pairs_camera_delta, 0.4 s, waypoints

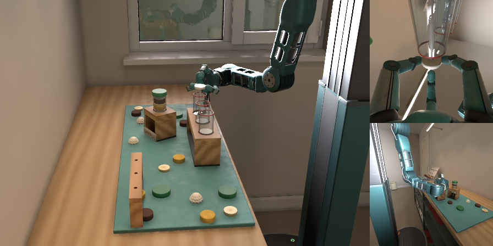R 56 -146 1513, -26 11 -96, 88 -39 -29, 37, tips 0 -30 152, 27 16 152, -16 9 149. Base. Camera 703, 0 -92 -40

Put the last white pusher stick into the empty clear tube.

position x=+1 y=+3 z=+2 rotation rx=+0.2 ry=+0.0 rz=-0.1 grip=-15 thumb thumb_x=+0 thumb_y=+8 thumb_z=-3 index index_x=-10 index_y=-6 index_z=-3 middle middle_x=+0 middle_y=+0 middle_z=+0 | base forward=+0 left=+0 turn_left=+0.0
